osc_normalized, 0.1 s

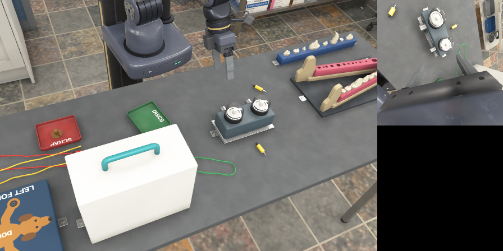R 501 40 1056, 39 3 -92, 90 -21 38, 80. Camera 1081 -496 1756, -50 38 -78, 52 85 8

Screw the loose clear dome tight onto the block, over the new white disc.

[-0.031, -0.005, 0.006, 0.000, 0.000, 0.000, -0.45]
